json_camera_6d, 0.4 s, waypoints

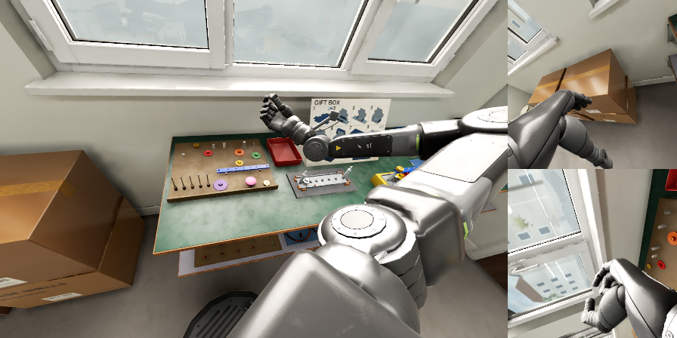R 35 -222 508, -68 -64 -35, -24 -26 94, 12, tips 18 28 106, 17 66 108, 6 43 74, -10 40 66, -21 39 59. L -477 168 205, -10 68 73, 71 56 -42, 96, tips 15 12 123, 21 -106 124, 4 -106 125, -13 -107 122, -28 -104 102. Base. Head -46 41. Camera 560, 10 -68 -73
{"right": {"position": [0.035, -0.222, 0.508], "rotation": [0.692, -0.721, -0.020, -0.242, -0.258, 0.935], "gripper": 0.012, "thumb": [0.018, 0.028, 0.106], "index": [0.017, 0.066, 0.108], "middle": [0.006, 0.043, 0.074], "ring": [-0.010, 0.040, 0.066], "little": [-0.021, 0.039, 0.059]}, "left": {"position": [-0.477, 0.168, 0.205], "rotation": [0.698, -0.473, 0.537, 0.709, 0.563, -0.425], "gripper": 0.096, "thumb": [0.015, 0.012, 0.123], "index": [0.021, -0.106, 0.124], "middle": [0.004, -0.106, 0.125], "ring": [-0.013, -0.107, 0.122], "little": [-0.028, -0.104, 0.102]}, "base": [0.000, 0.000, 0.000], "head": [-0.798, 0.721]}

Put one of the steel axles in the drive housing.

{"right": {"position": [0.016, -0.255, 0.526], "rotation": [0.725, -0.192, 0.661, -0.670, 0.023, 0.742], "gripper": 0.012, "thumb": [0.018, 0.028, 0.106], "index": [0.017, 0.066, 0.108], "middle": [0.006, 0.043, 0.073], "ring": [-0.010, 0.040, 0.066], "little": [-0.021, 0.039, 0.059]}, "left": {"position": [-0.477, 0.168, 0.205], "rotation": [0.698, -0.473, 0.537, 0.709, 0.563, -0.425], "gripper": 0.096, "thumb": [0.015, 0.012, 0.123], "index": [0.021, -0.106, 0.124], "middle": [0.004, -0.106, 0.125], "ring": [-0.013, -0.107, 0.122], "little": [-0.028, -0.104, 0.102]}, "base": [0.000, 0.000, 0.000], "head": [-0.797, 0.721]}
